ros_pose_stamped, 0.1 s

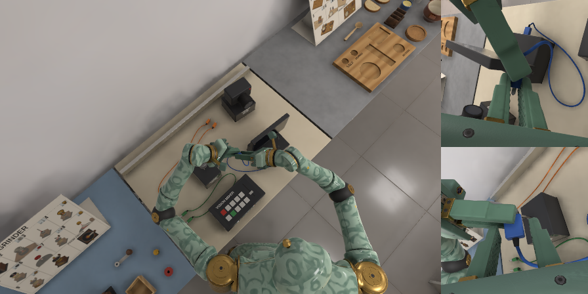R 530 178 1100, 21 85 -48, 51 -52 -69, 35. L 542 200 1101, 28 -71 -65, -48 48 -73, 11. Base. Camera 198 209 2129, 33 5 -94, 3 -100 -4
right_pose: {position: {x: 0.5304, y: 0.1779, z: 1.1002}, orientation: {x: -0.841, y: -0.180, z: -0.225, w: 0.458}}
right_gripper: {position: 0.0348}
left_pose: {position: {x: 0.5423, y: 0.2005, z: 1.1013}, orientation: {x: -0.290, y: 0.860, z: -0.420, w: 0.019}}
left_gripper: {position: 0.0108}
base: {forward: 0.0000, left: 0.0000, turn_left: 0.000}

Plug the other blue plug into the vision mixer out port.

right_pose: {position: {x: 0.5316, y: 0.1794, z: 1.1002}, orientation: {x: -0.841, y: -0.179, z: -0.226, w: 0.458}}
left_pose: {position: {x: 0.5422, y: 0.2004, z: 1.1014}, orientation: {x: -0.290, y: 0.860, z: -0.420, w: 0.019}}
left_gripper: {position: 0.0000}
base: {forward: 0.0000, left: 0.0001, turn_left: 0.000}
